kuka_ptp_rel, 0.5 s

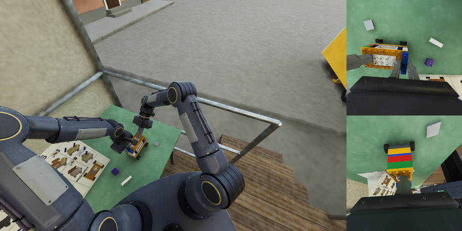R joints -12 69 -1 68 21 72 50, 468 50 122, -50 50 -71, -71 -71 0, 0. L joints -2 41 12 115 -47 39 -83, 405 124 124, -1 0 -100, -71 71 0, 20. Torso joints 538. Base. Camera 44 -25 805, 58 -21 -79, -34 -94 0

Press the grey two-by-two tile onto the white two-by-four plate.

R: PTP_REL {A1 -2.48, A2 -11.38, A3 -2.41, A4 9.39, A5 -5.29, A6 1.11, A7 -1.54}
R: GRIP(0.2)
L: PTP_REL {A1 -0.02, A2 -0.35, A3 0.19, A4 0.09, A5 0.22, A6 0.27, A7 -0.09}
